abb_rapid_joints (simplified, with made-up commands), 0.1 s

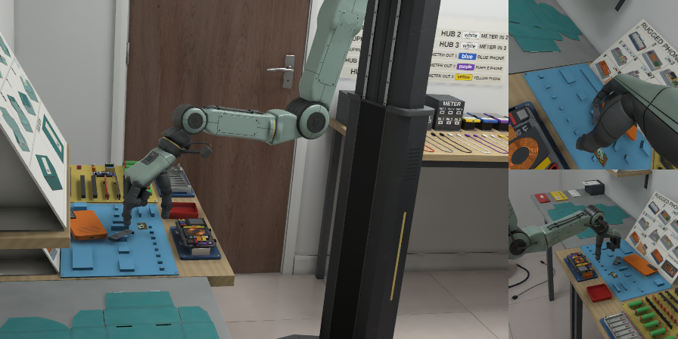R joints 4 7 91 7 -61 -13, 626 -1 65, 0 -1 -100, 99 12 0, 59, tips 20 2 149, 20 107 150, 8 52 89, -13 48 80. Torso joints 777. Camera 1319 1510 705, -53 -80 -29, -85 53 9
MoveAbsJ [4.5,6.7,90.8,7.4,-61.3,-12.7], v10, fine, tool0;
g_MoveTo 59.2;
Set_thumb [19.9,1.5,149.1];
Set_index [19.8,107.3,150.2];
Set_middle [8.3,52.4,89.5];
Set_ring [-13.3,48.3,79.6];
Set_torso [777.2];

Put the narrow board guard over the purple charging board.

MoveAbsJ [7.9,10.6,85.2,15.6,-61.5,-26.4], v400, fine, tool0;
g_MoveTo 51.5;
Set_thumb [19.9,7.6,149.0];
Set_index [19.8,104.2,150.3];
Set_middle [8.3,52.4,89.6];
Set_ring [-13.4,48.8,78.9];
